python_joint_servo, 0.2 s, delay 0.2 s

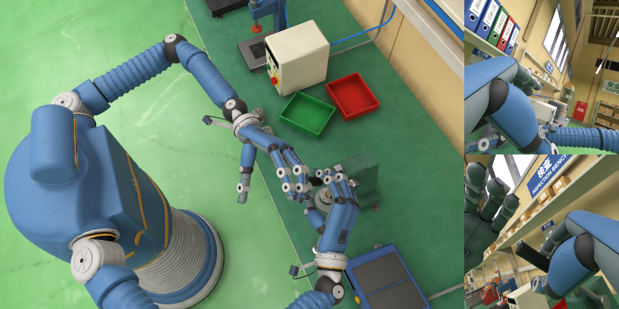R joints 109 66 55 88 38 -51 -72, 713 -298 431, -1 97 -24, 77 16 61, 32, tips 26 46 198, 37 103 199, 7 104 199, -22 105 194. L joints 92 18 97 97 -10 -3 -28, 555 -323 542, -35 -89 -31, -67 46 -58, 154, tips 26 18 196, 37 -168 198, 7 -168 200, -22 -169 194. Torso joints 287. Camera 466 -688 1507, 4 47 -88, 93 -34 -14
right.servo_j([1.909, 1.145, 0.963, 1.536, 0.655, -0.887, -1.259])
right.gripper.move(0.032)
right.move_thumb(0.026, 0.046, 0.198)
right.move_index(0.037, 0.103, 0.199)
right.move_middle(0.007, 0.104, 0.199)
right.move_ring(-0.022, 0.105, 0.194)
left.servo_j([1.604, 0.306, 1.686, 1.697, -0.177, -0.051, -0.487])
left.gripper.move(0.154)
left.move_thumb(0.026, 0.018, 0.196)
left.move_index(0.037, -0.168, 0.198)
left.move_middle(0.007, -0.168, 0.200)
left.move_ring(-0.022, -0.169, 0.194)
torso.move(0.287)

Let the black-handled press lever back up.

right.servo_j([1.833, 1.167, 1.001, 1.555, 0.680, -0.950, -1.431])
right.move_index(0.037, 0.104, 0.199)
right.move_ring(-0.022, 0.103, 0.193)
left.servo_j([1.391, 0.277, 1.764, 1.663, -0.322, -0.082, -0.650])
left.move_ring(-0.022, -0.168, 0.194)
